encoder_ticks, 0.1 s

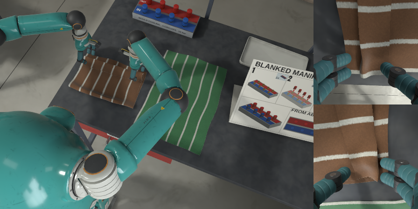R joints 84 40 -72 77 84 -85 53, 535 -121 31, 0 0 -100, 100 0 0, 41, tips 0 -30 145, 12 28 147, -12 28 146. L joints 81 42 -70 79 -97 85 -126, 527 124 28, -1 -2 -100, -100 -1 1, 40, tips 0 29 145, 12 -28 146, -12 -28 146. Torso joints 479. Base. Camera -73 -405 1119, 41 12 -90, 37 -93 4
2999,2505,1231,2923,3003,1083,2656,41,0,-30,145,12,28,147,-12,28,146,2975,2520,1254,2951,946,3016,616,40,0,29,145,12,-28,146,-12,-28,146,479,0,0,2048

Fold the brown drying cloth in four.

2998,2509,1230,2932,2996,1087,2662,40,0,-30,145,12,28,147,-12,28,146,2974,2524,1254,2961,942,3013,622,41,0,29,146,12,-28,147,-12,-29,147,479,0,0,2048
